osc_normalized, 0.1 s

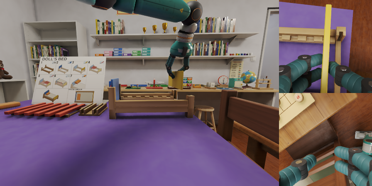R 375 -293 970, 9 0 -100, -100 0 -9, 25, tips 0 -22 145, 12 21 146, -12 21 147. L 715 224 955, 36 31 -88, 60 -80 -4, 2, tips 0 10 145, 12 -9 146, -12 -9 146. Base. Head 34 9. Camera 170 52 949, 82 56 -15, 56 -83 0

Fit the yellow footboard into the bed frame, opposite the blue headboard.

[0.000, 0.000, 0.000, 0.000, 0.000, 0.000, 0.60, 0.000, 0.000, 0.000, 0.000, 0.000, 0.000, 0.000, 0.000, 0.000, 0.028, -0.042, -0.026, 0.000, 0.000, 0.000, 1.00, 0.000, 0.004, 0.007, 0.000, 0.000, 0.000, 0.000, 0.000, 0.000, 0.000, 0.000, 0.000, 0.000, 0.000]
